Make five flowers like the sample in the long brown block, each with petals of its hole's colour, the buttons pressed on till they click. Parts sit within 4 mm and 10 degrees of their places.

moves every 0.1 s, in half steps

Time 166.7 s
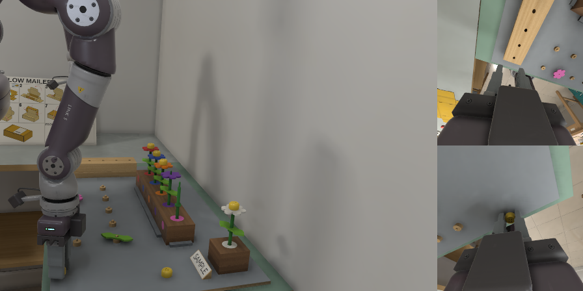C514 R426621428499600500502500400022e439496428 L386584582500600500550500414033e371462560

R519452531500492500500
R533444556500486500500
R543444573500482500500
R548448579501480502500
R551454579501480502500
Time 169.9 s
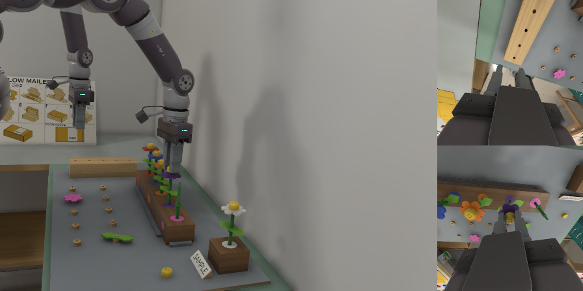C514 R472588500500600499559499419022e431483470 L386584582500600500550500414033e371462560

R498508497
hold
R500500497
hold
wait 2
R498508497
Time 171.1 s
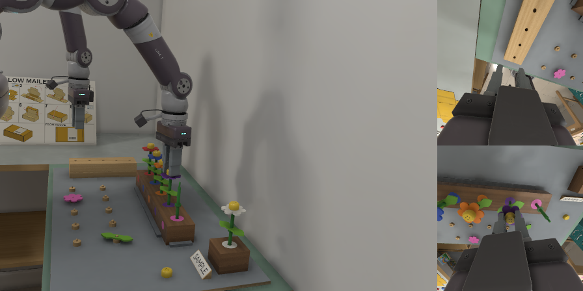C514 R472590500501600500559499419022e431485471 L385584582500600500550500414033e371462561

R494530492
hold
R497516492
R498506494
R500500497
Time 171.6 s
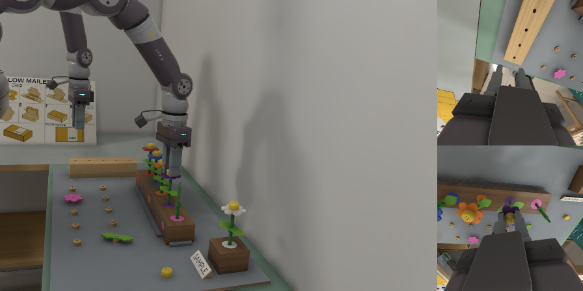C514 R472590500500600500559500419022e431485471 L386584582500600500550500414033e371462560

R499496498
R498494497
hold
hold
hold
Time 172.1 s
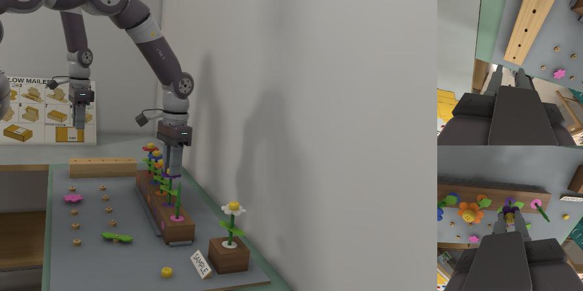C514 R472590500500600499559500419022e431485471 L386584582500600500550500414033e371462560

R499500498500500500517
hold
R499498496
hold
R498496497
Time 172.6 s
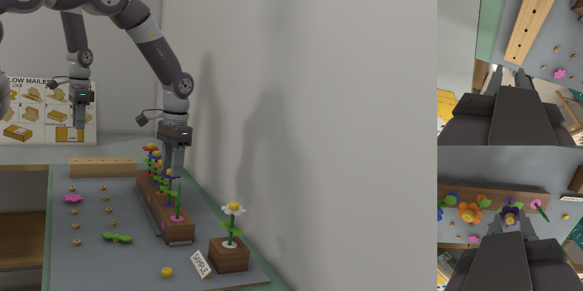C514 R472590500500600499559499419039e431485471 L386584582500600500550500414033e371462560

R499480498
R496466495500502500500
R484466479500512500500
R472474463500522500500
R463496455500530500500
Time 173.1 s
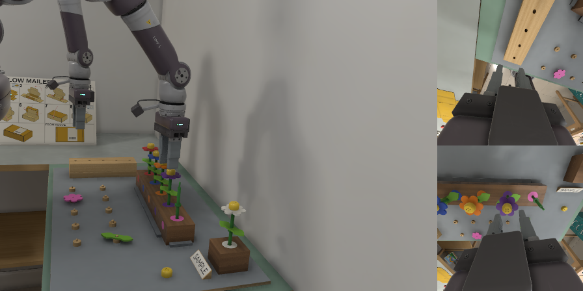C514 R469583496500600499552499414039e429477468 L386584582500600500550500414033e371462560

R458520449500536500500
R457536447500536500500
R459542446501536502500
R456550446500536503500
R457552447498534501500
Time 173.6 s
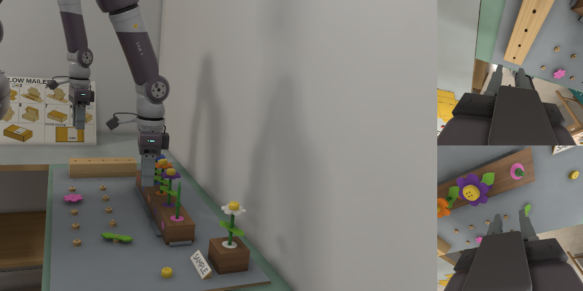C514 R457593482499600500520500402039e428476464 L386584582500600500550500414033e371462560

R456558446500536500500
R457560447500536500500
R461558452500532500500
R467552460500526500500
R475542471500518500500
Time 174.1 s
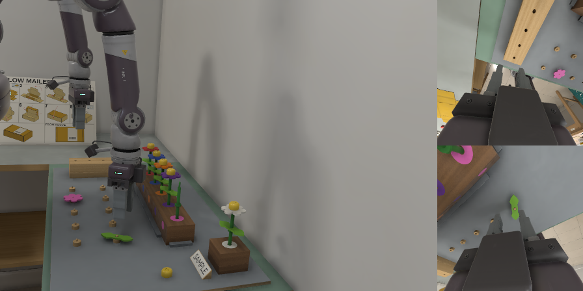C514 R446609470499600500488500401039e432485461 L386584582500600500550500414033e371462560

R487528483500510500500e519522505 Le499500498
R494512492
hold
R499500498
hold
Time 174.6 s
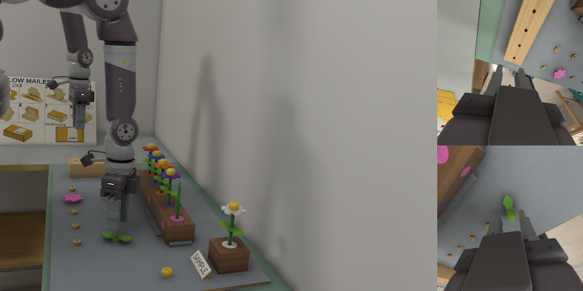C514 R445613468499600500484499401039e434487462 L386584582500600500550500414033e371462560

Le494506492
R499508498
R499518498
R502526499
R500532497
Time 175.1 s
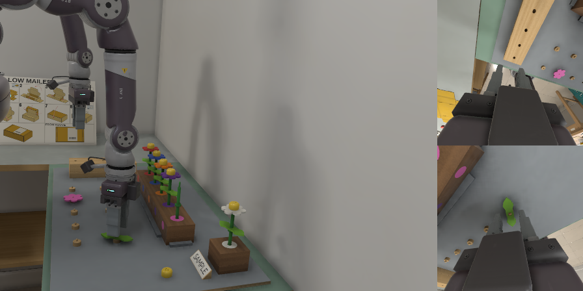C514 R445618468499600500484499401039e435491462 L386584582500600500550500414033e370463559

R499528498
R499522498
R499510498
hold
hold
R499500498500500500462
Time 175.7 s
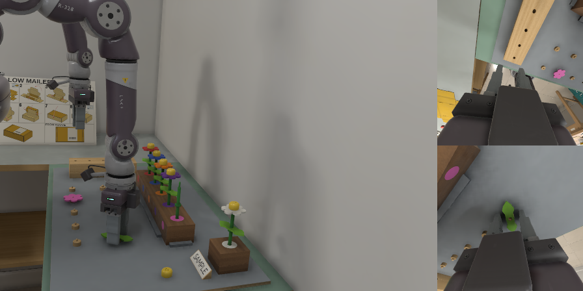C514 R445622468499600500484499401039e436496462 L386584582500600500550500414033e370463559

hold
hold
hold
R498496497
R499482498
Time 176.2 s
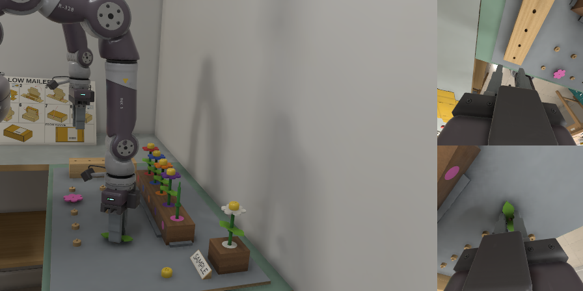C514 R445622468499600500484499401018e435496462 L386584582500600500550500414033e370463559

R500464497
R507440500500504500500
R515420503500510500500
R527414509500516500500
R539416515500520500500
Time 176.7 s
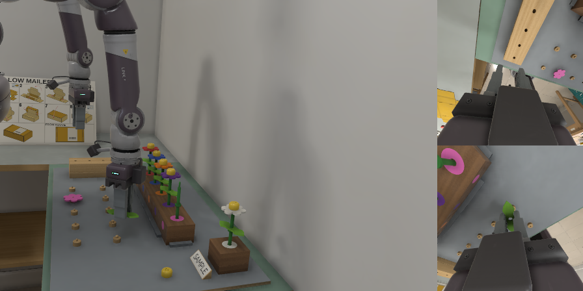C514 R449605469500600500477500403018e432481460 L386584582500600500550500414033e370463559

R552420518500526500500
R560428519500530500500
R564436521500534500500
R564448521500534500500
R564460521500534500500
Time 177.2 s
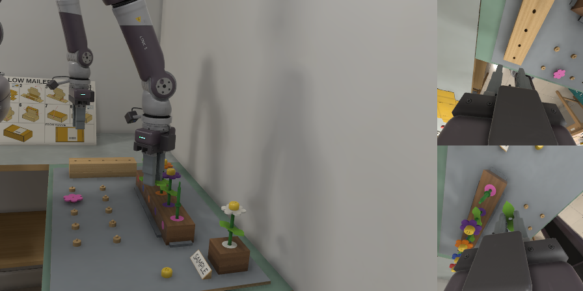C514 R465587475499600500450499413018e431472457 L386584582500600500550500414033e370463559

R561470521500532500500
R553486520500528500500
R545500516502524499500
R527510509500514497500
R511514501500506497500
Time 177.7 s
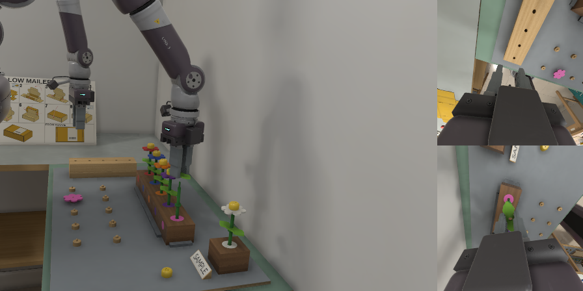C514 R479584480499600499431499428018e435478458 L386584582500600500550500414033e370463559

R502508499
hold
hold
hold
R499500498
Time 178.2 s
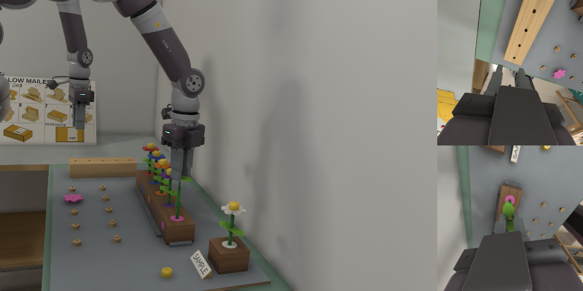C514 R479586480500600500430500429018e435478459 L386584582500600500550500414033e370463559

hold
hold
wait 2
R499502498
R499506498
R499508498
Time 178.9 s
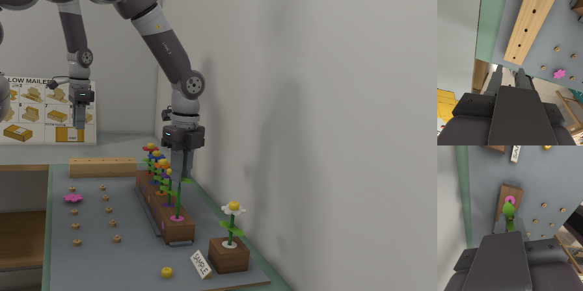C514 R479587480500600500430499429018e436479459 L386584582500600500550500414033e370463559

R498508497
R498508497
R499508498
R500508497
R500508497
